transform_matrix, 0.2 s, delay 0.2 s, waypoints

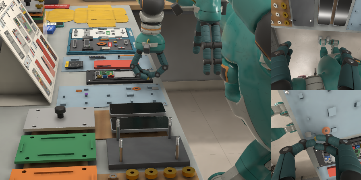R 376 -100 28, 3 -1 -100, 97 -22 3, 0, tips 0 -9 129, 12 8 133, -12 3 129. L 293 228 200, 0 0 -100, 0 -100 0, 126, tips 0 75 145, 12 -74 147, -12 -74 147. Base. Camera 561 1205 526, -10 -92 -38, -99 11 1
right matrix: 0.222 0.975 0.033 0.376 0.975 -0.222 -0.010 -0.100 -0.002 0.034 -0.999 0.028; gripper: 0.000; thumb: 0.000 -0.009 0.129; index: 0.012 0.008 0.133; middle: -0.012 0.003 0.129
left matrix: 1.000 0.002 0.002 0.293 0.002 -1.000 -0.002 0.228 0.002 0.002 -1.000 0.200; gripper: 0.126; thumb: 0.000 0.075 0.145; index: 0.012 -0.074 0.147; middle: -0.012 -0.074 0.147
base: 0.000 0.000 0.000

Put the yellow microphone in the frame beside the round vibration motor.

right matrix: 0.236 0.972 0.004 0.388 0.972 -0.236 -0.005 -0.182 -0.004 0.005 -1.000 0.028; thumb: 0.000 -0.006 0.128; index: 0.012 0.001 0.128
left matrix: 1.000 0.002 0.000 0.292 0.002 -1.000 0.000 0.228 0.000 0.000 -1.000 0.199
